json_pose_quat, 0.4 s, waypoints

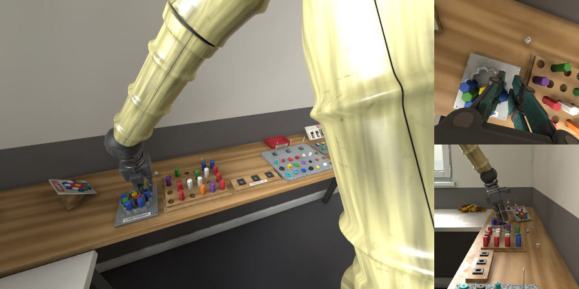R 603 158 75, 29 4 -96, 14 -99 0, 17. Camera 138 -17 512, 83 -16 -53, -19 -98 0
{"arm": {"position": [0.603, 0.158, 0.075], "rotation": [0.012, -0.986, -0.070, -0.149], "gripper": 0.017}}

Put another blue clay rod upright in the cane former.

{"arm": {"position": [0.603, 0.159, 0.073], "rotation": [0.008, -0.986, -0.073, -0.150], "gripper": 0.032}}
